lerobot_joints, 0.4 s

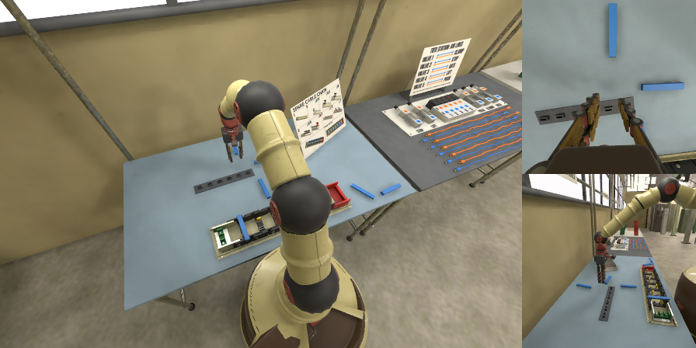R joints 14 31 29 71 0 50 7, 679 -161 928, -2 1 -100, -36 -93 0, 38. Torso joints 249. Base. Camera 39 146 1732, 47 -35 -81, -59 -81 0
{"j1.pos": 14.1, "j2.pos": 30.7, "j3.pos": 29.2, "j4.pos": 71.2, "j5.pos": 0.1, "j6.pos": 49.6, "j7.pos": 7.0, "grip.pos": 29, "t1.pos": 249.4, "forward.pos": 0.0, "left.pos": 0.0, "turn_left.pos": 0.0}

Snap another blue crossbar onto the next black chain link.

{"j1.pos": 16.0, "j2.pos": 51.1, "j3.pos": 18.2, "j4.pos": 48.6, "j5.pos": -0.3, "j6.pos": 62.1, "j7.pos": 7.1, "grip.pos": 29, "t1.pos": 249.4, "forward.pos": 0.1, "left.pos": 0.0, "turn_left.pos": 0.0}
